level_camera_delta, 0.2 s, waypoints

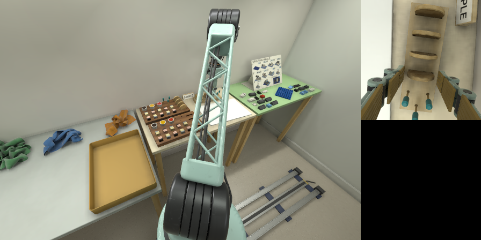R 265 672 1101, 0 100 0, -28 0 96, 72. Base. Camera 738, 0 67 74, 100 0 0

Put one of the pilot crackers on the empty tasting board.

R500507500500500500500 B500500500
